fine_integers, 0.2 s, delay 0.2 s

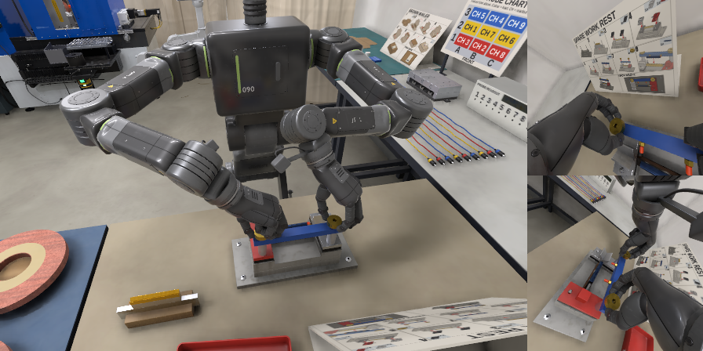R 499 -78 159, 0 -1 -100, 5 100 -1, 24, tips 15 27 124, 23 66 125, 6 66 125, -10 43 56, -22 41 51. L 499 83 159, 0 -1 -100, -74 -67 1, 24, tips 13 -27 124, 24 -66 125, 6 -67 125, -10 -43 56, -22 -42 51. Base. Camera 895 -127 638, -77 11 -63, 17 98 -3
49936,-7789,15927,-857,-31370,96,2424,1519,2671,12406,2311,6630,12529,556,6560,12499,-1034,4308,5567,-2185,4143,5067,49912,8274,15950,28656,-12648,123,2410,1291,-2733,12356,2378,-6579,12465,574,-6707,12490,-1036,-4326,5552,-2189,-4163,5065,0,0,0

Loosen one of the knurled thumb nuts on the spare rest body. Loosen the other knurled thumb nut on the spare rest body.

49873,-7799,15915,7302,-30519,20,954,1502,3382,12253,2309,6233,12429,554,6272,12402,-1011,4253,5573,-2143,4139,5064,49855,8424,16021,31070,-4739,-53,987,1457,-3370,12212,2335,-6232,12415,578,-6282,12376,-1014,-4273,5556,-2145,-4159,5063,-2,-8,-4
